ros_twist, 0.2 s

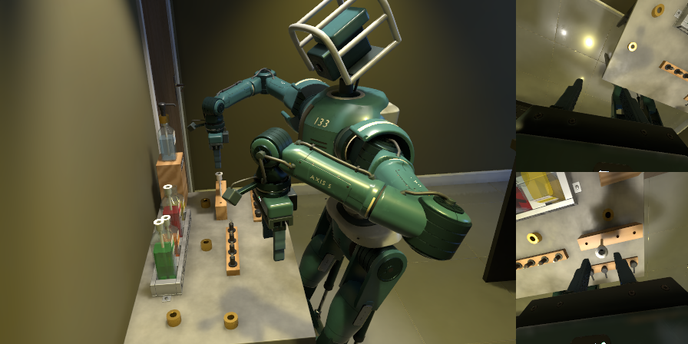R 347 -347 202, 0 0 -100, -17 -99 0, 42. L 337 344 327, 0 0 -100, 0 -100 0, 68. Base. Camera 516 990 821, -21 -87 -45, -97 25 -3

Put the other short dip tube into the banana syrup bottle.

right_twist: {linear: {x: -0.006, y: 0.006, z: -0.029}, angular: {x: 0.01, y: -0.01, z: 0.01}}
right_gripper: {position: 0.042}
left_twist: {linear: {x: 0.000, y: 0.000, z: 0.000}, angular: {x: 0.00, y: 0.00, z: 0.00}}
left_gripper: {position: 0.068}
cmd_vel: {linear: {x: 0.000, y: 0.000}, angular: {z: 0.00}}
